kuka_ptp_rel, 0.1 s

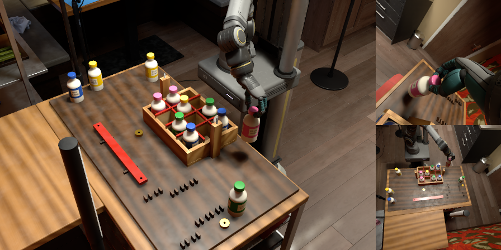R joints -63 10 -21 100 41 50 -69, 321 372 213, 0 0 -100, -1 100 0, 21, tips 12 22 104, 20 55 105, 6 55 105. Torso joints 524. Base. Camera 992 979 977, -43 -59 -68, -81 58 0

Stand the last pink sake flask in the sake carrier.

PTP_REL {A1 1.25, A2 -3.15, A3 -0.79, A4 1.02, A5 -1.54, A6 2.50, A7 -0.34}
GRIP(5.5)
